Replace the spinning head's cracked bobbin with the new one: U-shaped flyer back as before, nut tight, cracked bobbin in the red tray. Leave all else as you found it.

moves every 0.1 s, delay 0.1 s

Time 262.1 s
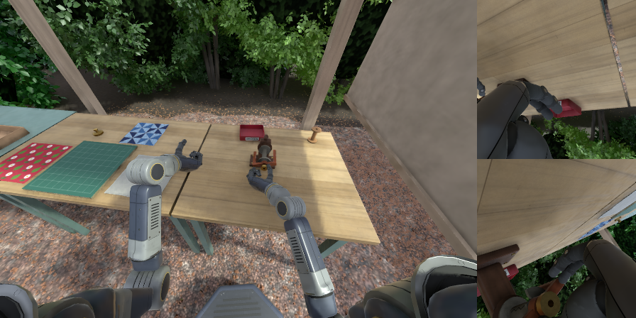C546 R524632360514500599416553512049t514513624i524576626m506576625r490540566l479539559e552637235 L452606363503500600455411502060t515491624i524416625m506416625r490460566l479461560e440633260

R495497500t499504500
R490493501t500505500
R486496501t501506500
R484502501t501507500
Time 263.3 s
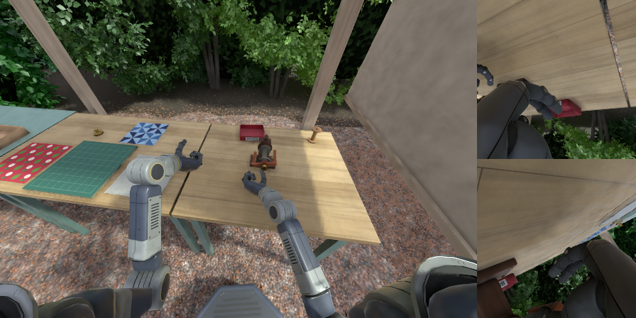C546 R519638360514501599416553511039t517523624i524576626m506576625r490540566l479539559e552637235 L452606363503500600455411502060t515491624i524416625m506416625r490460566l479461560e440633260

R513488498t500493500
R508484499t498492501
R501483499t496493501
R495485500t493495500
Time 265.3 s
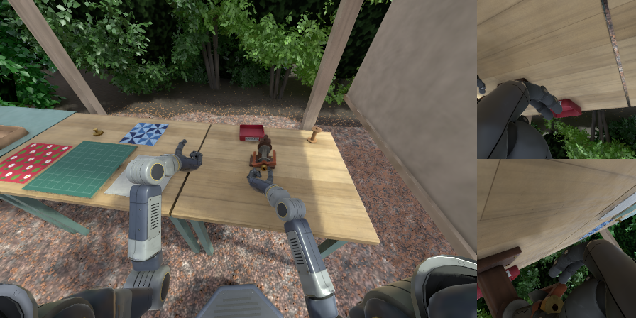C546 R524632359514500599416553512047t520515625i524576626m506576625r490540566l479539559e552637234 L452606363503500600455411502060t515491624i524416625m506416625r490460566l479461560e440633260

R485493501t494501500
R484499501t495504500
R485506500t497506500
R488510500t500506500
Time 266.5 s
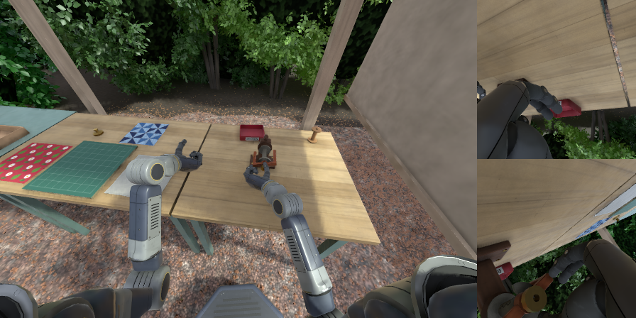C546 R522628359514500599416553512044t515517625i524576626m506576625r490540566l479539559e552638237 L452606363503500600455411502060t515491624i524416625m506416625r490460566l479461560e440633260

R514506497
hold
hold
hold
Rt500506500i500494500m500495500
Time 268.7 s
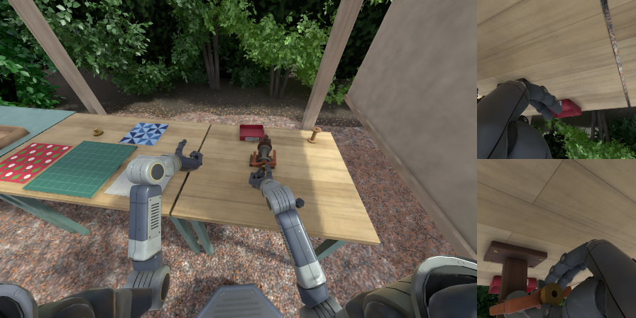C546 R526630358514500599466594505020t515528625i524562626m507563625r491540561l480540555e550638243 L452606363503500600455411502060t515491624i524416625m506416625r490460566l479461560e440633260

R499500497493500452500t502526491r500500497l500500498
R499499497496500471500
hold
Rt502525491r499501499l500501499
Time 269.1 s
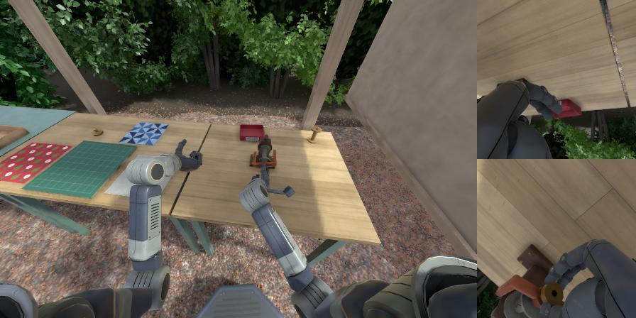C546 R527630358514499599520598498020t515528625i524562626m507564625r491540558l479540553e547637251 L452606363503500600455411502060t515491624i524416625m506416625r490460566l479461560e440633260

hold
Rt502517495i498491497m499492497r500501499
Rt500505499i499497499m500498499r501500500l500499500
Rt500499500i500501500m500501500r501499501
Rt500498500i500502500m500502500
Rt500497500i500503500m500503500 L500499499
Rt500496500i500504500m500504500l501500501
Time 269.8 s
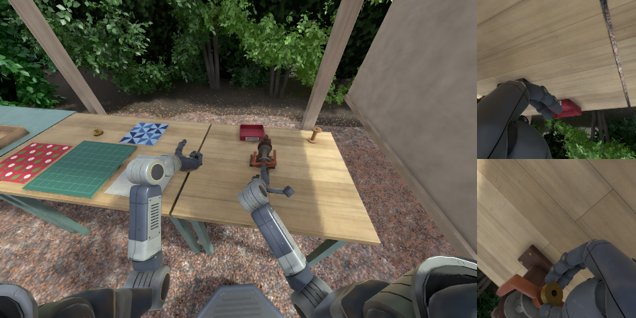C546 R527630358514500599520598497024t515527625i525565626m507566626r491540558l479540552e547637252 L452606363503500600455411502060t515491624i524416625m506416625r490460566l479461560e440633260

Rt500489500i499513499m500511500r499500503l500500503
Rt500492499i499511499m500509499
Ri499507499r499499503l500500505
Rt500499500r500501504
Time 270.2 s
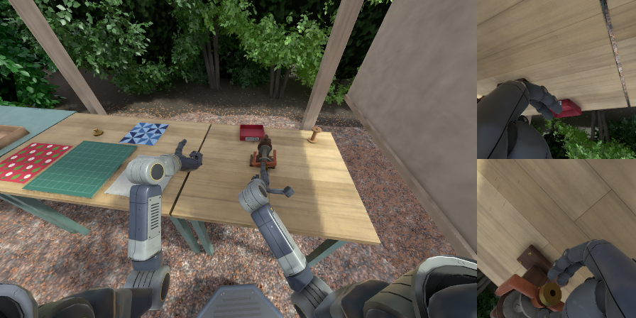C546 R526630358514500599520598497042t515518625i524575626m507575626r490540560l478539554e547637252 L452606363503500600455411502060t515491624i524416625m506416625r490460566l479461560e440633260

R500501500l501500504
R502507501r500501503l500500502
R502511502500500502500r500500502
R496510502501500508500r500500502l500500501
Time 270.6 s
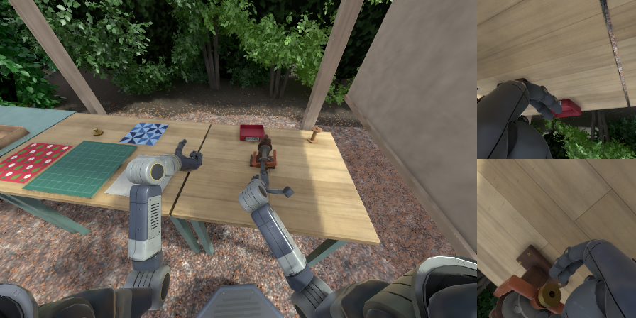C546 R527631358514500599520598498045t515517625i524576625m507577625r490540564l479539559e548637252 L452606363503500600455411502060t515491624i524416625m506416625r490460566l479461560e440633260

R490507501502500514500
R489508500502500517500t500504499
R491509500502500518500
R494510500502500518500t501505499
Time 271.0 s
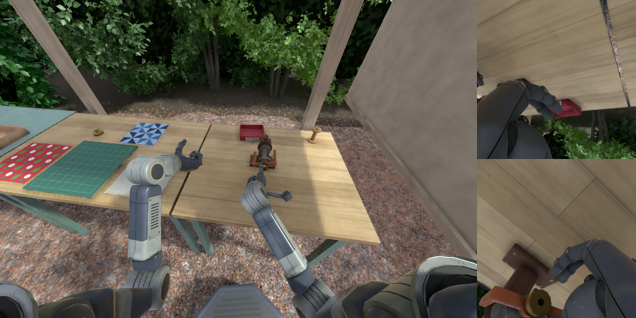C546 R523635359514500599502600500047t514514625i524576625m507577625r490540566l479539560e548637250 L452606363503500600455411502060t515491624i524416625m506416625r490460566l479461560e440633260

R496510499503500517500
R499509499503500517500t503504500
R502507499503500517500
R504504499503500517500
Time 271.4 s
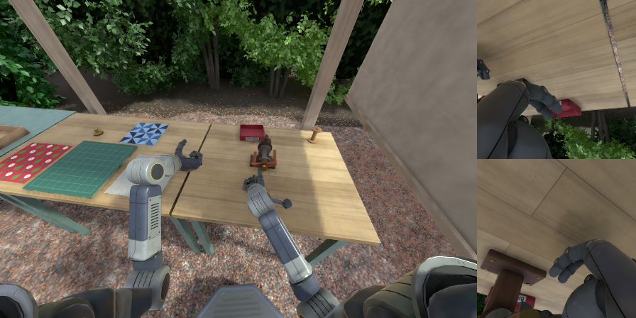C546 R521640359514500599475597504042t514520624i524576625m507577625r490540566l479539560e550638245 L452606363503500600455411502060t515491624i524416625m506416625r490460566l479461560e440633260

R506501499502499518500
R507497499503499518500t502497500
R507494498503500517500
R506491498503500517500t500495500
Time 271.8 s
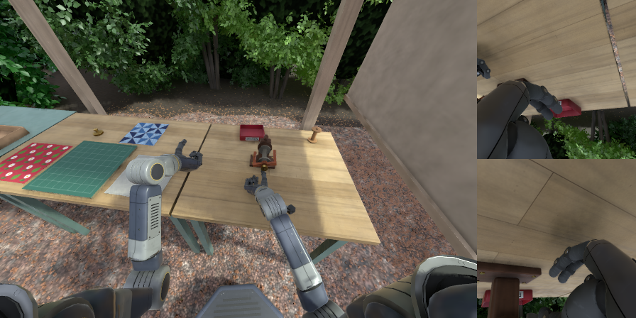C546 R523641359514500599450586507040t517522624i524576625m507577625r490540566l479539560e552638239 L452606363503500600455411502060t515491624i524416625m506416625r490460566l479461560e440633260

R504488499503500517500t498494501
R502486499503500517500t497494501
R500485499502499517500t496496501
R497485499502499517500t495498500
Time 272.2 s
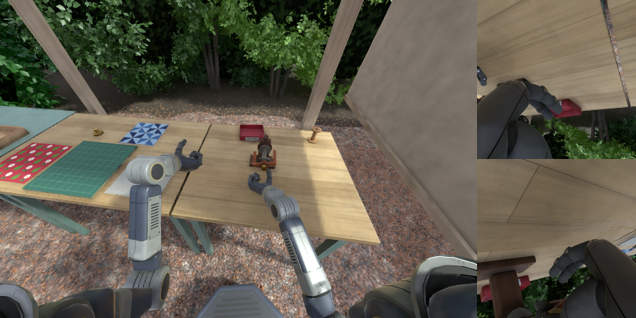C546 R525637359515500599429570511046t519516624i524576625m507577625r490540566l479539560e552637235 L452606363503500600455411502060t515491624i524416625m506416625r490460566l479461560e440633260

R497486499502500515500t496501500
R503489498502500509500t497502500
R508493497t499503500
R507496498t501502499
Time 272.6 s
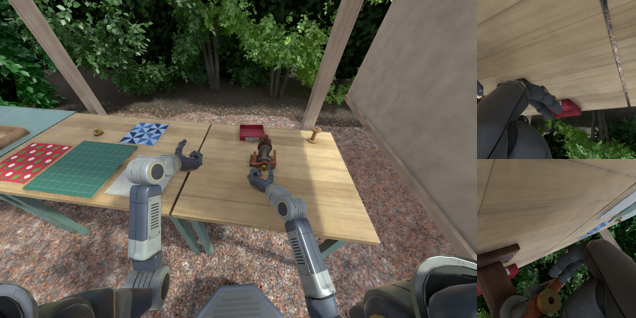C546 R525631359514500599416553512047t514515625i524576625m507577625r490540566l479539560e552637234 L452606363503500600455411502060t515491624i524416625m506416625r490460566l479461560e440633260

hold
hold
Rt501500500
Rt501504500i500496500m500496500
hold
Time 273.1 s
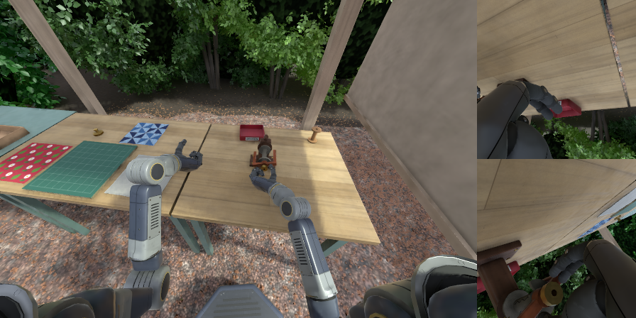C546 R526630358514500599416553512045t515517624i524576625m507577625r490540566l479539560e552637234 L452606363503500600455411502060t515491624i524416625m506416625r490460566l479461560e440633260

Rt500504500i500496500m500496500
Rt500503500i500496500m500496500
Rt500503500i500496500m500496500
Rt500503500i500496500m500496500
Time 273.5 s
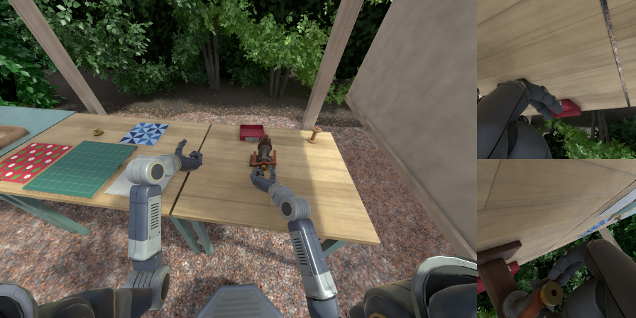C546 R526630358514500599416553512035t515521624i523571625m507571625r490540566l479539560e552637234 L452606363503500600455411502060t515491624i524416625m506416625r490460566l479461560e440633260

Rt500503500i500496500m500496500
Rt500503500i500496500m500496500
Rt500503500i500496500m500496500
Rt500503500i500496500m500496500
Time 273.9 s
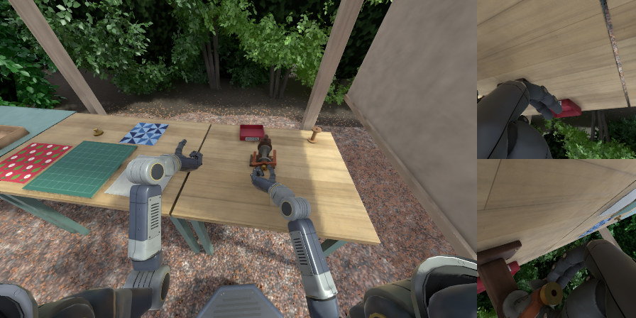C546 R526630358514500599416553512027t515525624i524566625m507566625r490540566l479539560e552637234 L452606363503500600455411502060t515491624i524416625m506416625r490460566l479461560e440633260

Rt500503500i500496500m500496500
Rt500499500i500501500m500498500
Rt500506499i500497499m500498499r500500499l500500499
Rt501514497i499494498m499495498r500500497l500500497
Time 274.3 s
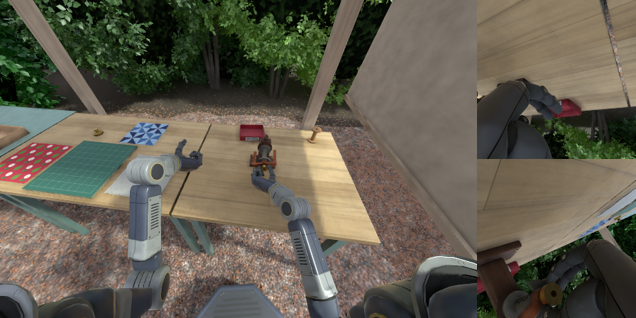C546 R526630358514500599416553512025t515525624i524565625m507564625r490540566l479539560e552637234 L452606363503500600455411502060t515491624i524416625m506416625r490460566l479461560e440633260

Rt501517496i499492498m499494497l501500497
Rt501514496r500500497
R499500499498500488500t501515496i499491498m500491497r500500497l501501498
R498500498495500469500l500500498
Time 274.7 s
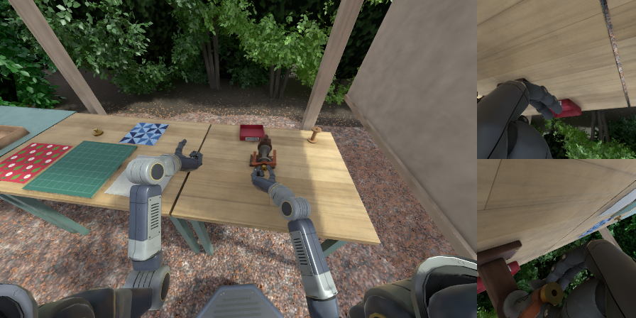C546 R526630358514500599417555512021t516528624i524563625m506564625r490540563l479539557e552637234 L452606363503500600455411502060t515491624i524416625m506416625r490460566l479461560e440633260

R499500498494500457500t501517495i499491497r500500497l500500498
R499500499493500451500t501520494i498491497m500491497r500500497l500500498
R500500499493500448500t501522493i498490497m499490496l500501498
R500500498493500447500r500501497l500501498
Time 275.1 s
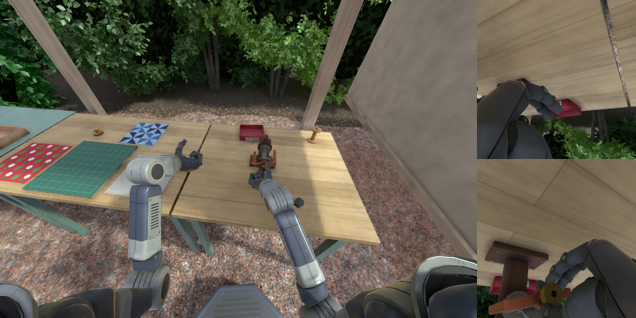C546 R526630358513500599470595504020t516527624i524562625m507563625r491540559l479540554e551638243 L452606363503500600455411502060t515491624i524416625m506416625r490460566l479461560e440633260

R499499498494501455500l500501498
R499498498496501476500r499501498l500501498
hold
R499499499500500499500
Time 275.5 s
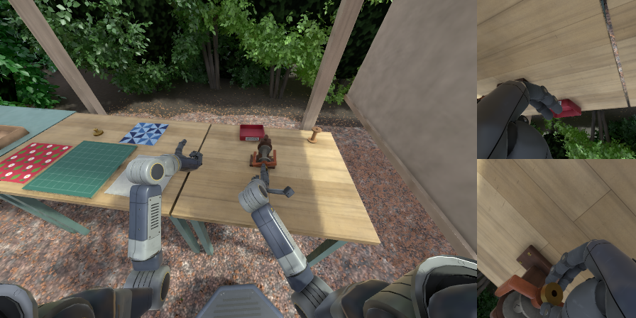C546 R526630358514500599520598497020t516528624i524563625m505563625r490541557l478541552e548637252 L452606363503500600455411502060t515491624i524416625m506416625r490460566l479461560e440633260

Ri498489496r500502499
hold
R500500498 Lt500493500i500507500m500507500
R499500495 Lt500497500i500502500m500503500
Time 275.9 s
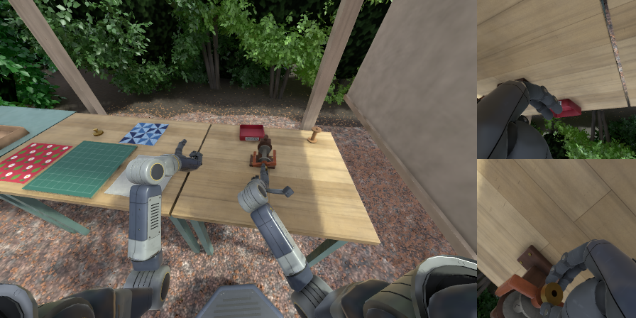C546 R526630358514500599521598497020t516528624i524563625m505563625r490543556l478541551e547637252 L452606363503500600455411502060t515491624i524416625m506416625r490460566l479461560e440633260

R498500491 Lt501479497i499510499m500510498r500500498l500499499
R498499486 Lt500496500i500505500m501505500r499500500l500499500
R499499484 Lt500497500
R499499487 Lt500501501r500500501l500500501
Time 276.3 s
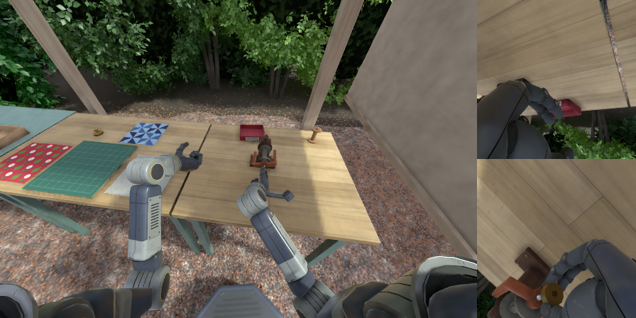C546 R525630353514500599521598497020t515528624i523562625m505563625r490543556l478541551e548637250 L452606363503500600455411502038t516478623i523425625m506425625r490460565l479461559e440633260

R500499492501500508500 Lt502476494i499511498m499511497r500500498l500500499
R500500496504500529500 Lt500498500i500502500m500502500r501500500l500501500
R500500499506500545500 Lt499504501
R501499499507500551500 Lr500500501
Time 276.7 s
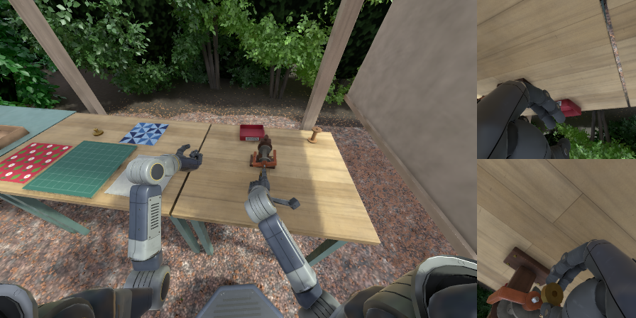C546 R525630350514500599492600501020t515528624i523562625m505563625r490543556l478541551e551638245 L452606363503500600455411502024t516469622i523430625m506430624r490460565l478461559e441633260

R502499499507501545500
R503499499503502526500
R504500499498504511500
R505503498495507508500
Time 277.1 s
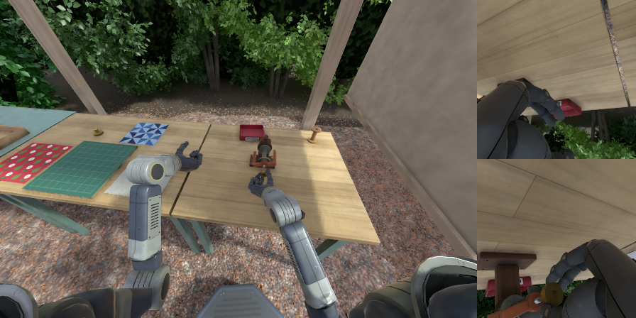C546 R526630351516502599442581508020t515528624i523562625m505563625r490543556l478541551e553637234 L452606363503500600455411502037t515479625i524427625m507427625r490460566l478461560e440633261

R507504498493509510500
R509504498493510511500
R509504498492510511500
R509504498492511512500
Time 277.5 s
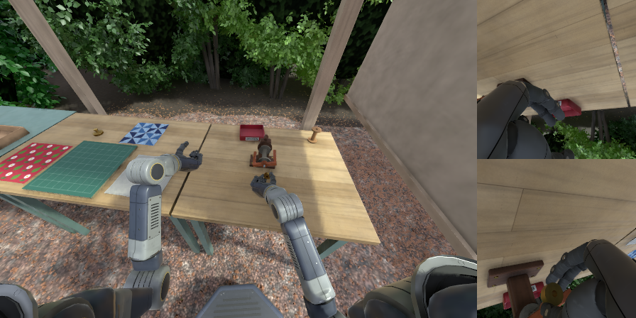C546 R529633350528516595432572509020t515528624i523562625m505563625r490543556l478541551e552638236 L452606363503500600455411502037t515479625i524427625m507427625r490460566l478461560e440633260

R509504498492511512500
R509504498492511512500t500521493
R509504498492511512500
R509504499492510512500
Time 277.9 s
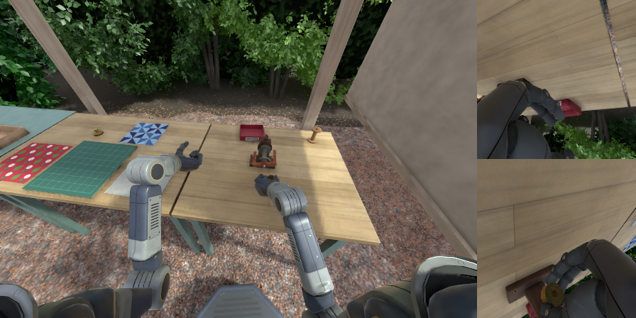C546 R534635349539534586421560513020t515528624i523562625m505563625r490543556l478541551e551638240 L452606363503500600455411502037t515479625i524427625m507427625r490460566l478461560e440633260

R509504498492510512500
R510503498492511512500
R510504499492511512500 L502500498
R510504499492511512500 L507502497500500501500
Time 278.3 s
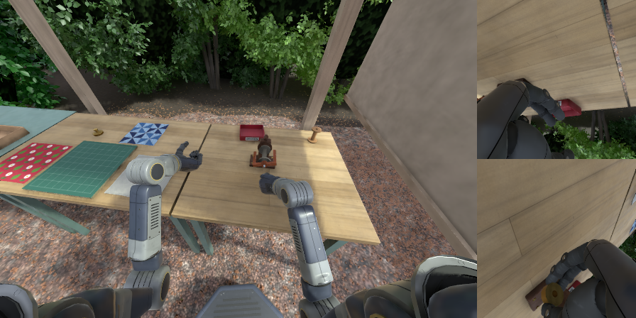C546 R538638348544552573414546520020t514528624i523562625m505563625r490543556l478541551e550638245 L452606363503500600455411502037t515479625i524427625m507427625r490460566l478461560e440633260

R510504499492510511500 L514504496500501503500
R510504499492510511500 L523507494501501505500
R510504498492511512500 L531510492501501506500
R511504499492511512500t502521493m500489495 L540513490501502508500
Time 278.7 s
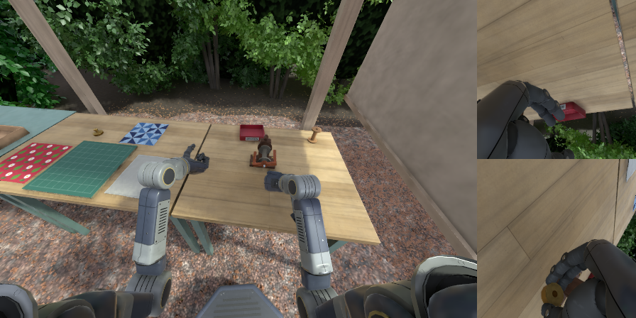C546 R543641347544568558410534529020t514528624i523562625m505563625r490543556l478541551e549637249 L460609361505500600460408502037t515479625i524427625m507427625r490460566l478461560e442634258

R511504499492511512500 L545514489501502509500
R511504499492511512500 L546516488501502509500
R511505499492510512500 L546516488501502509500
R511504499492510512500e496498511 L546515488501502510500
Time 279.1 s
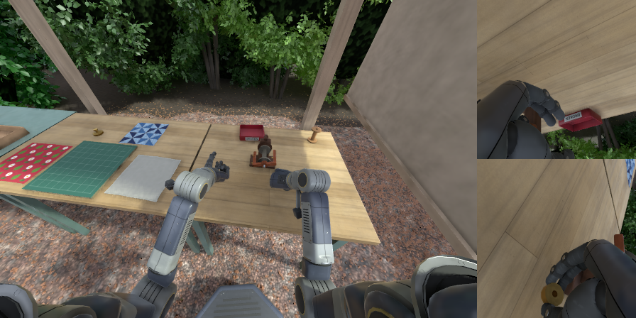C546 R547644347539582542411521541020t514528624i523562625m506563625r490543556l478541551e549637254 L480615357508499600473404501037t515479625i524427625m507427625r490460566l478461560e444635254

R511505499492511512500 L546515488501502510500
R510504499492511512500 L546516489500503509500
R511504499492511511500 L545515489500503509500
R511505499492510511500 L544514490501502509500
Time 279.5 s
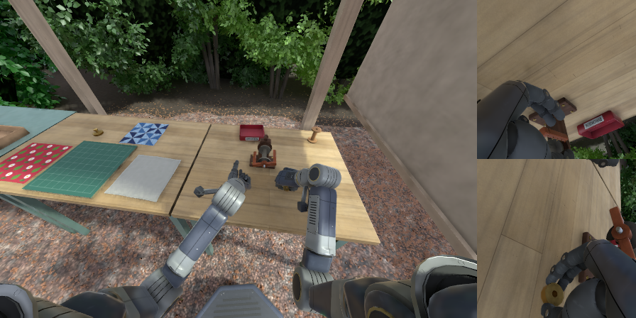C546 R552647346528593525416511553020t514528624i523562625m506563625r490543556l478541551e548636259 L501623352511500599488401501037t515479625i524427625m507427625r490460566l478461560e448635257

R511505498492510512500 L542514493501502508500
R511505498492511512500 L538511499500502506500
R511505499492511511500 L531508504500501504500
R511505499493510511500 L523506508
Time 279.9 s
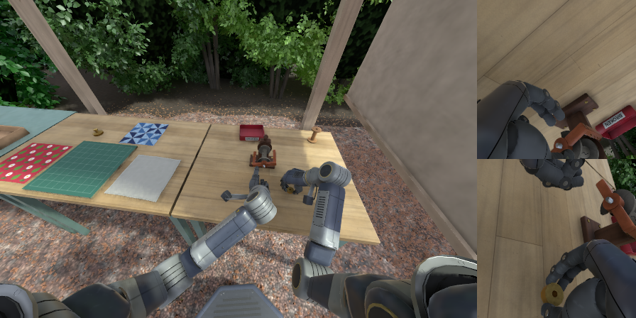C546 R556650345513599510425503566020t514528624i523562625m506563625r490543556l478541551e548635263 L519628351513500599499400500037t515479625i524427625m507427625r490460566l478461560e454632264

R509504498494509510500 L516503509
R506503498496506507500 L509501507
R503501499497503503500 L504500504
R500499499499502501500 L501500501
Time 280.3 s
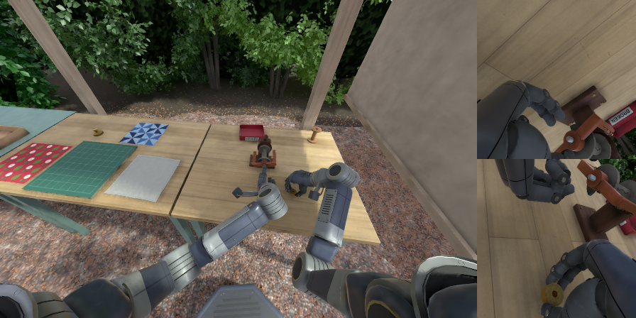C546 R559652344500600501432500574020t514528624i523562625m506563625r490543556l478541551e549634265 L525630355513500599500400500037t515479625i524427625m507427625r490460566l478461560e459628270

hold
R499499499500500500500
hold
L499499499
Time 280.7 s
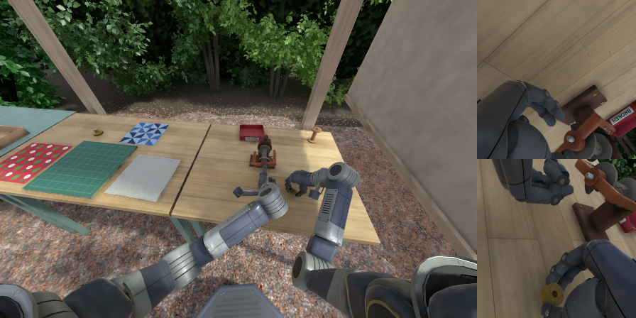C546 R559652344500600500433500574020t514528624i523562625m506563625r490543556l478541551e549633266 L526630355514500599500400500037t515479625i524427625m507427625r490460566l478461560e460628270

hold
hold
L498499499
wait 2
R499501499 L500499501500500499500
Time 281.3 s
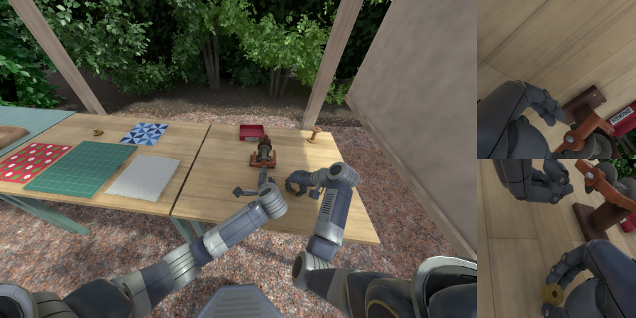C546 R559652344500600500433500574020t514528624i523562625m506563625r490543556l478541551e549633266 L525630355514500599500400500037t515479625i524427625m507427625r490460566l478461560e459628270

R499502499 L500499504500500497500
R499505499 L500499509499500493500
R500507499501500500500 L500499512498500490500
R500507499 L501499513499500490500
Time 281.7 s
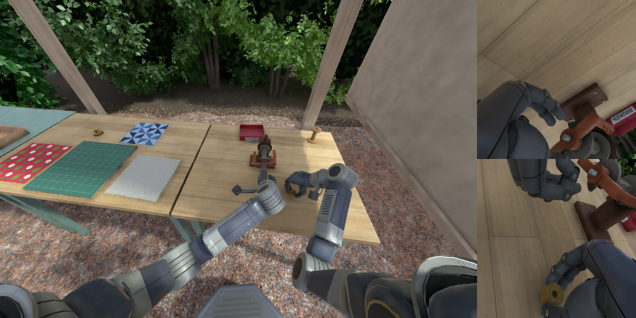C546 R559654344500600500433500574020t514528624i523562625m506563625r490543556l478541551e549634265 L526630358514500599492400501037t515479625i524427625m507427625r490460566l478461560e459628271

R499507499501500500500 L501499512499500490500
R499505499 L501499509499501492500
R499503499 L500499505499501495500
hold
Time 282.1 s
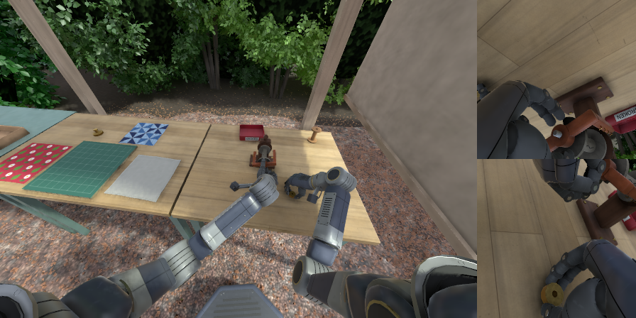C546 R559657344500600501433499574020t514528624i523562625m506563625r490543556l478541551e549634263 L527630363514500599479402503037t515479625i524427625m507427625r490460566l478461560e459627272

hold
L499500499
hold
Rt503522493i498490497
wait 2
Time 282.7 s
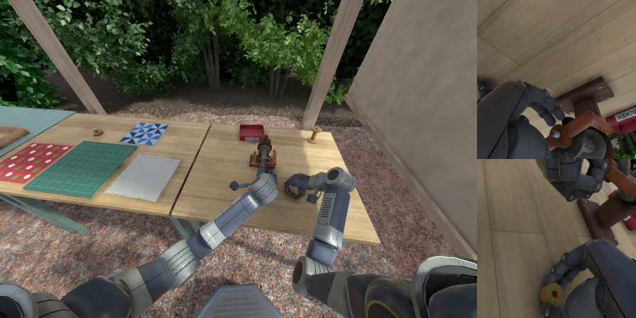C546 R559657344500600501433499574020t515528624i523562625m506563625r490543556l478541551e549634263 L527630363514500599478402503037t515479625i524427625m507427625r490460566l478461560e459627272

hold
R500498499
hold
hold
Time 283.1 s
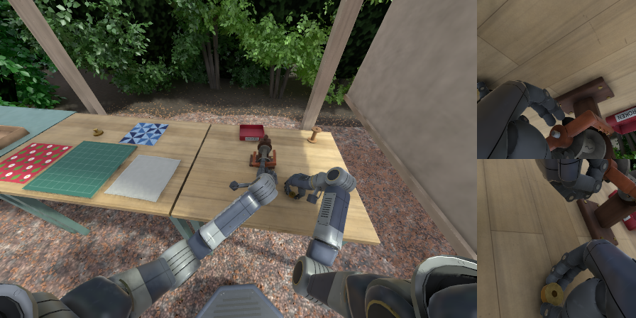C546 R559657344500600501433499574020t516528624i523563625m506563625r490543556l478541551e549634263 L527630363514500599478402503037t515479625i524427625m507427625r490460566l478461560e459627272

R499499499
Rt501511497i499495498m500494497 Lt500494500i500505500m500505500
Rt501500500i500499500m500499500
Rt500499500i500502500m500502500 Lt500494500i500505500m500505500
Rt500498500i500503500m500503500 Lt500495500i500505500m500505500
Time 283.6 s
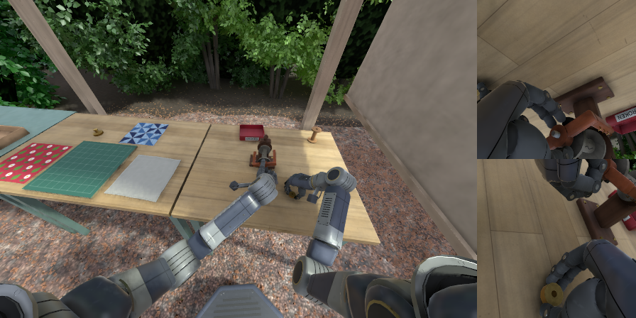C546 R559657344500600501433499574023t516526624i523563625m506563625r490543556l478541551e549634263 L527630363514500599478402503028t515474625i524431625m507431625r490460566l478461560e459627272

Rt499497500i500504500m500504500 Lt500498500i500505500m500505500
Rt499493500i500509500m500509500r500499502l500499501 Lt500500499i500505500m500505500
Rt499485500i500516500m500516500r500497503l501497503 Lt500501500i500505500m500501500
Rt500486500i500516500m500516500r500498506l500498505 Lt501495499i500501500m500502499
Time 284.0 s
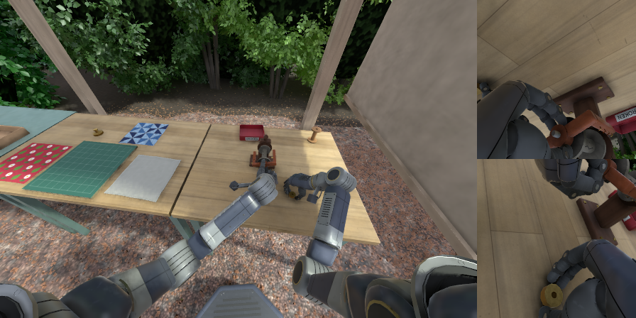C546 R559657344500600501433499574034t515521624i523570626m506570625r490542557l478541552e549634263 L527630363514500599478402504023t515474625i524436626m507436626r490460566l478461560e459627272

Rt500490500r500499504l500499503 Lt501486497i499504499m499505498r500500498l501499498
Rr500500503l500500502 Lt502481495i499505498m499507497r500500497
Ri501501500m501502500r500500502l501500502 Lt501484495i499506497l501499497
Rr500500502 Li499507498m500508497r500500497
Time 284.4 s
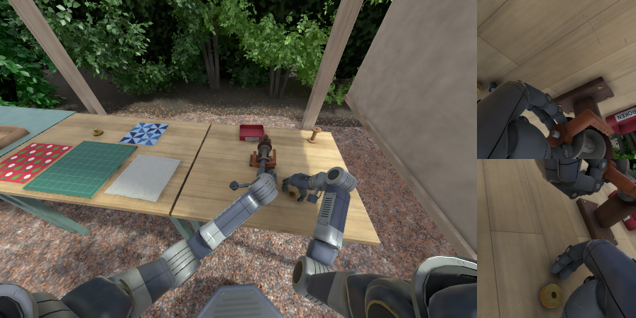C546 R560657344500600501433499574060t515509624i523584625m506584625r490540562l478539556e549634263 L527630364514500599478402503019t515471624i524437625m506436625r490460564l479460558e459627272

R499498499r500500502 L500499497t501485496i499507498r500500497l501500498
R499495499r500500502l500500502 L499499493l500500498
R499489499r500500502 L498499486r500500497l500500498
R500484499r500500502l500500502 L497499479
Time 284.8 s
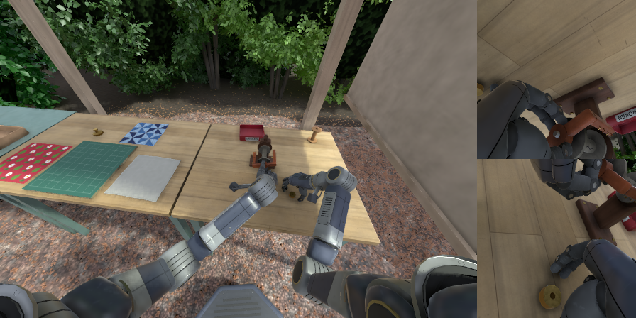C546 R559655344500600501433499574061t515509624i524584626m507584625r490540564l479539558e549634264 L526630362514500599478402504019t515471624i524437625m506436625r490460561l479460555e458627271

R499479500501499499500 L496500473t500485496r500499497l500499498
R497474501501498499500 L495499469t500484496m500509497l500499498e495510479
R496471503502497499500 L495499467t500485496m500508497r500499498l500499498
R494471505503495498500 L495499467r500499498l500499498
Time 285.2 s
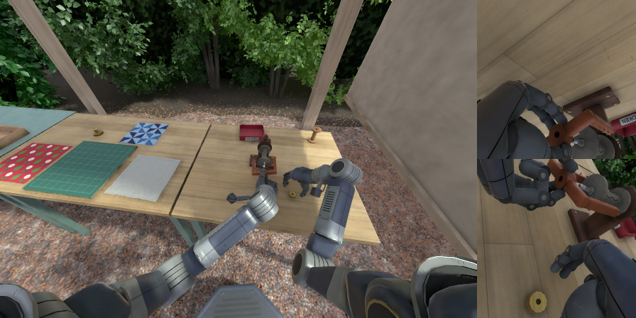C546 R559645345501600503432499573061t515509624i524584626m507584625r490540566l479539559e549633268 L525630350515501599478402504019t515471624i524437625m506436625r490459558l478459553e456631264

R491473507504493496500 L493498468501499499500t501483495i498508498m499510496
R489475510505491496500 L491497471t501485496i499507498m499509497r499499499
R488476511506489496500 L485493478500500498500r499498499
R488477511506488495500 L478488488500500496500
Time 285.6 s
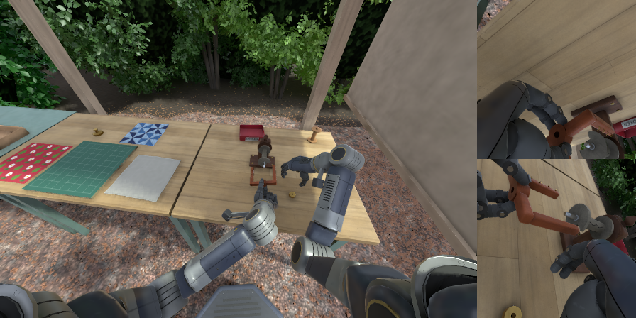C546 R555634350505599510423498564061t515509624i524584626m507584625r490540566l479539559e550630275 L522629336514500599477403503019t515471624i524438625m506436625r490458556l478458551e453635255

R488478512507488495500 L469482499499499495500
R488478512507489495500 L461476508499500494500
R487479512507489495500 L457474514499500493500
R485482513507489495500 L455473516499500492500t501483495i498507498m500510496
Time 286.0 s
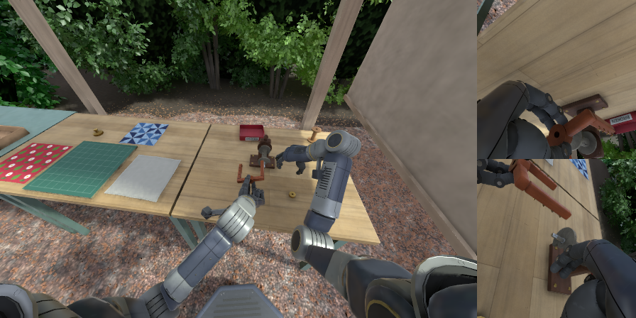C546 R551624356510597521413499549061t515509624i524584626m507584625r490540566l479539559e550625282 L507620337514500599469405505019t515471624i524438625m506436626r490457556l478458551e448637249

R483487513508489496500 L454475517499500492500t501481494i498508497m500511495
R481491513509490496500 L453479517500499492500t501479493i498509497m500512495
R480495513510491497500e492499502 L452483518500499492500
R478499513510491497500 L450486518499500492500
